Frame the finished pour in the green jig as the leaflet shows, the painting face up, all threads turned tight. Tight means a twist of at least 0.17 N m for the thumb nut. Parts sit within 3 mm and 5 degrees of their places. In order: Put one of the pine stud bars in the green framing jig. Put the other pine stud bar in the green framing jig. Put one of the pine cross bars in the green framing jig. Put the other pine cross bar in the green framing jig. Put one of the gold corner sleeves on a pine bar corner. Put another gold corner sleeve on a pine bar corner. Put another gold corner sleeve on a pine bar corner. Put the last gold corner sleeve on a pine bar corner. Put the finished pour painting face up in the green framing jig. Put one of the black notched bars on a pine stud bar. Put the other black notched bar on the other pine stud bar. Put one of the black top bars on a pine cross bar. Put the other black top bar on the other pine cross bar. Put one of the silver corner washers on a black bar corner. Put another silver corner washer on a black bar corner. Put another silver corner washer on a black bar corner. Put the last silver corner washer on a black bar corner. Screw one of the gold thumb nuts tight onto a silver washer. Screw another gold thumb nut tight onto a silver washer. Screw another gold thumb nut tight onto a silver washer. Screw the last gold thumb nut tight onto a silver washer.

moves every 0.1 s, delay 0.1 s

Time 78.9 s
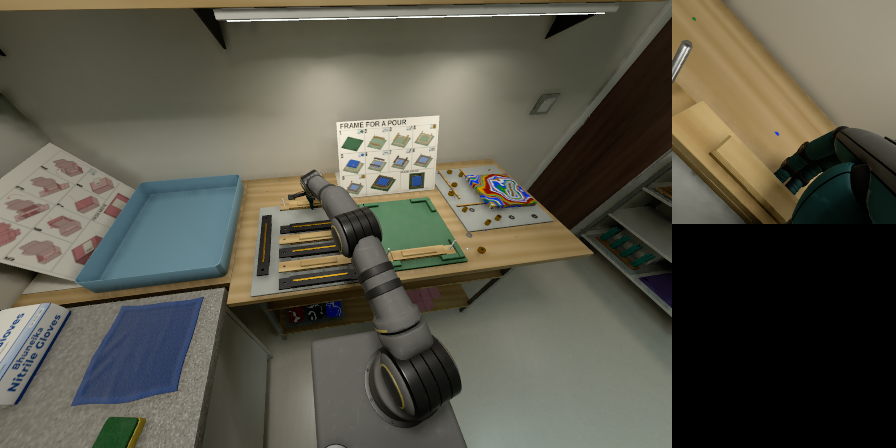C548 R476654422500600500489500599034t513515605i518563606m503563606e510584326 E491549

Rt500505499i500497499m500498499
Rt501514497i500493498m500496498
Rt502523495i500489497m500494498
Rt502524494i500487497m500493498
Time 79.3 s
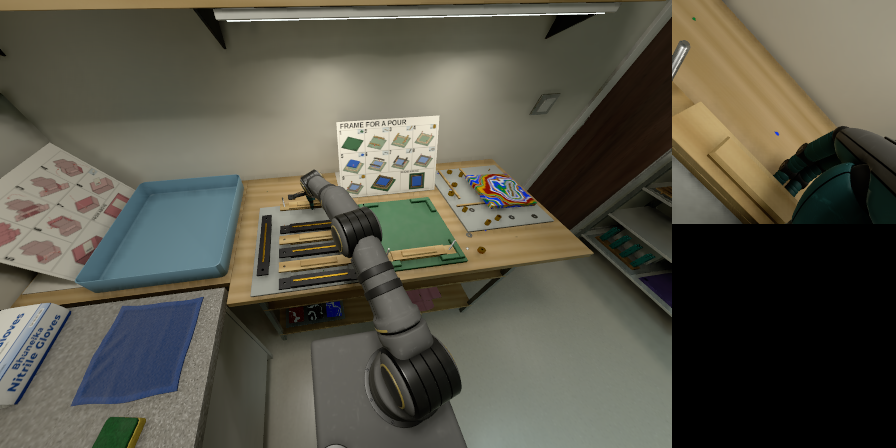C548 R476654422500600500489500599031t513516604i518560605m503561605e510584326 E491549

Ri499486497m500492498
hold
Ri499486496
hold
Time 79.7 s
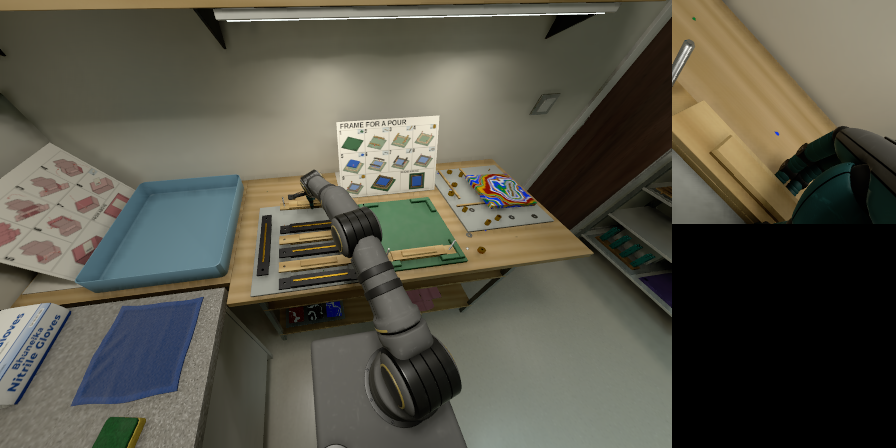C548 R476654422500600500489500599030t513517604i517560605m503561605e510584326 E491549

hold
R501484500
R501466500
R503443499
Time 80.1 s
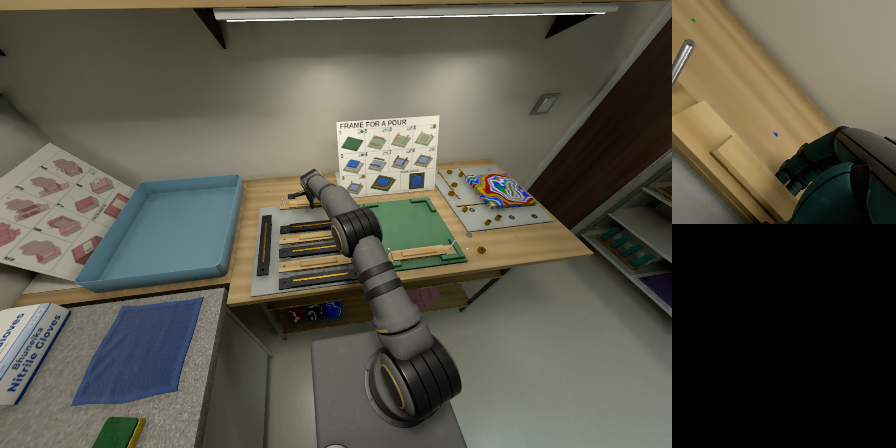C548 R476650422500600500489500599030t513517605i517560605m503561605e510583326 E491549

R508430498
R525429496
R544438494
R563458492
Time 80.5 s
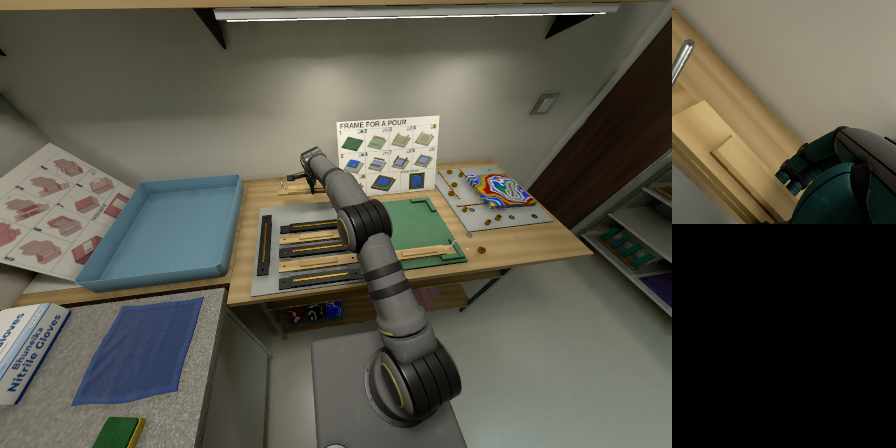C548 R480631421500600501489499599030t513517605i517560605m503561605e513576323 E491549

R576477490499499500500
R583492489
R586498488
R587500488500499500500
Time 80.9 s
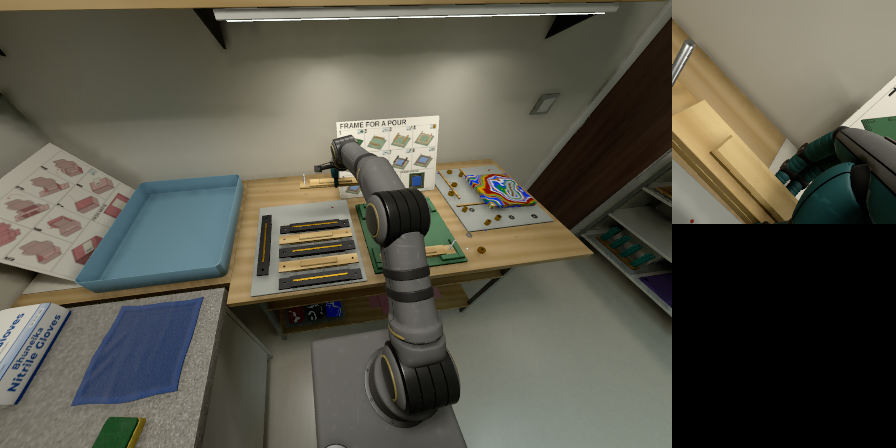C548 R506624418500600500489500599030t513517605i517560605m503561605e528562316 E491549

R587501487
R587501488
R587502488
R587502488
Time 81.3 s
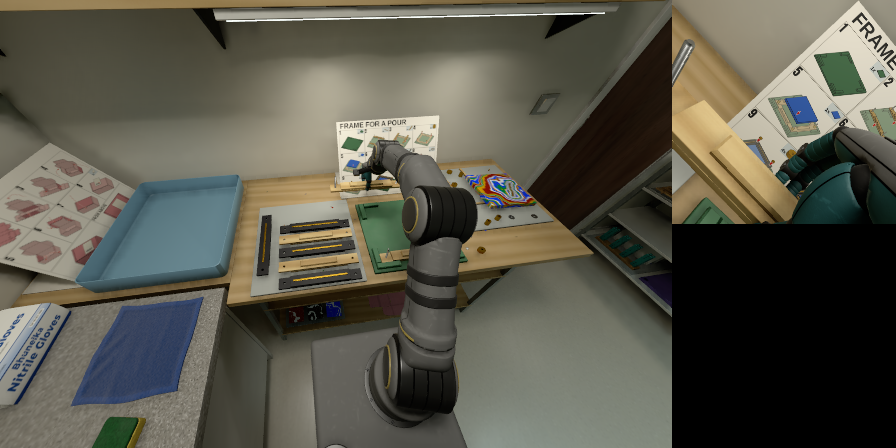C548 R534624414500600500488500599030t513517605i517560605m503561605e541558312 E491549

R585507488
R578520489500499500500
R566536491
R545546494
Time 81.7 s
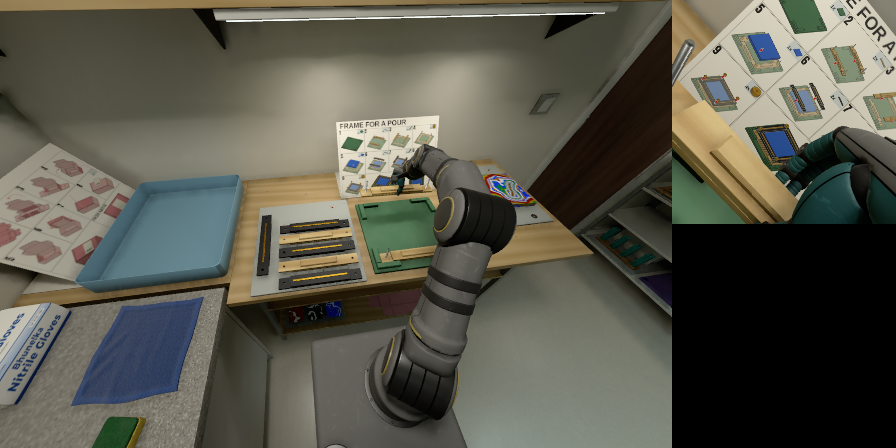C548 R560629410500600500487500599030t513517605i517560605m503561605e553560310 E491549

R525547497
R510534498t500522494
hold
hold
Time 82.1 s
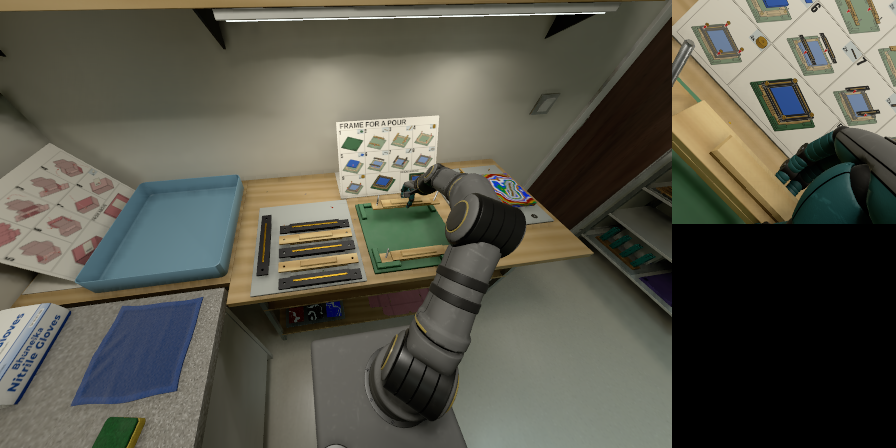C548 R566642409500600500487500599030t512517604i517560605m503561605e558564312 E491549

hold
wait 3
R499500501
hold
hold
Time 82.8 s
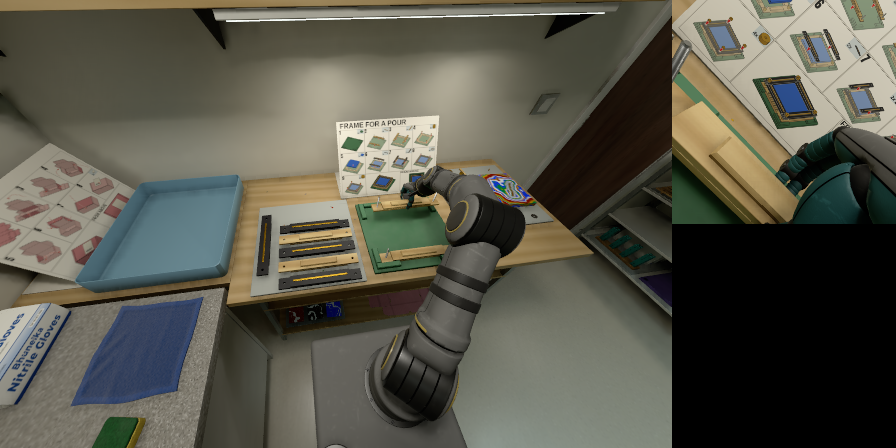C548 R566642409500600500487500599030t511517604i517560605m503561605e558564313 E491549

Rt503522494
hold
hold
R495504505
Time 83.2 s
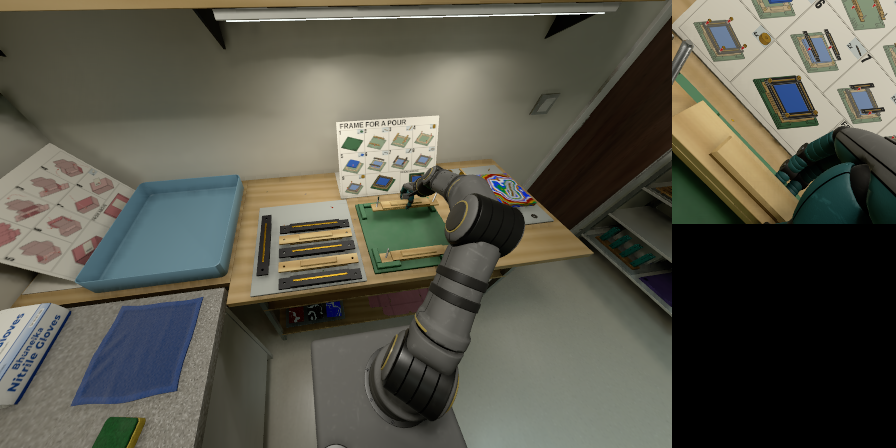C548 R566642409500600500487500599030t512517605i517560605m503561605e558564313 E491549

R491509511500500499500
R488514515500501499500
R488516516
R491514514
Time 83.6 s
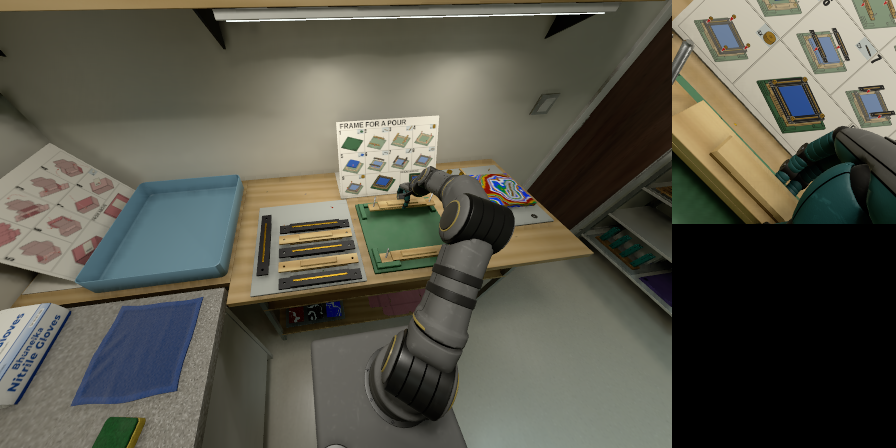C548 R563645412500600500487500599030t512517605i517560605m503561605e557566315 E491549

R493511511
hold
hold
hold
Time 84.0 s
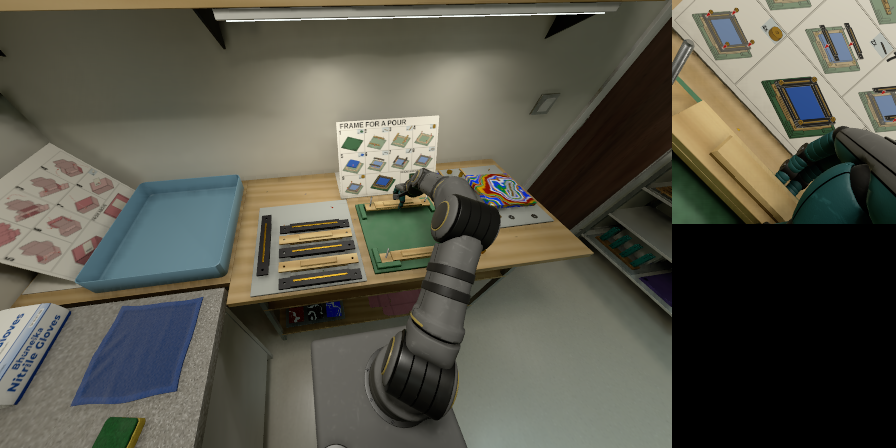C548 R561649416501600500488500599030t512517605i517560605m503561605e555570319 E491549

hold
R500501501
R500502501500499499500
R500503501
R500504500
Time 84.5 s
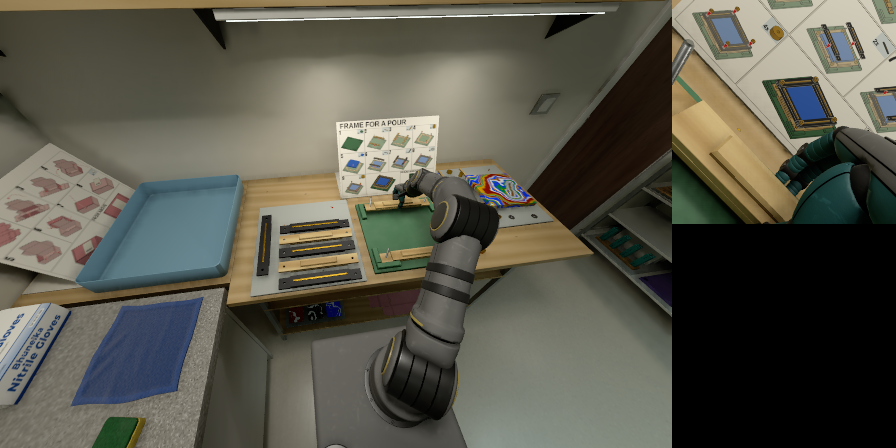C548 R561649416501600500487500599030t512517605i517560605m503561605e555571320 E491549

R500505500
R500506500
R500508500
R500510500
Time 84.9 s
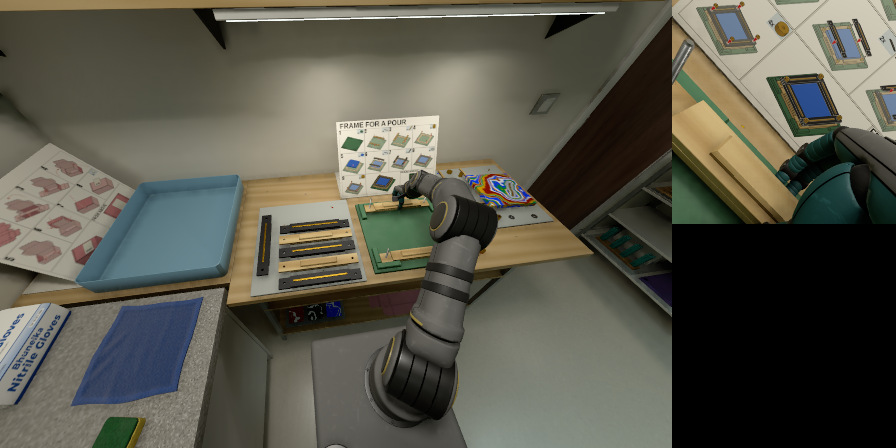C548 R561651416501600500487500599030t512517605i517560605m503561605e555571320 E491549

R500508500
hold
hold
hold
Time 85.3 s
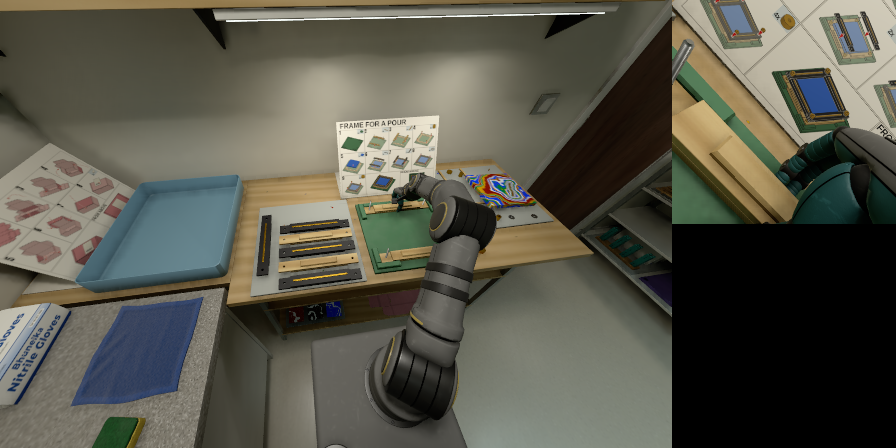C548 R561653416501600500487500599032t512516605i517561605m503561606e556572321 E491549

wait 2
R500501500t501512498i500493499m500496499
Rt499500500i500499500m500499500
Rt500499500i500501500m500501500
Rt500499500i500502500m500502500
Rt500499500i500502500m500503500
R500498500t500498500i500503500m500503500
R500485500t501495500i500506500m500506500
R499468500
R494447497t501497500i500503500m501502500
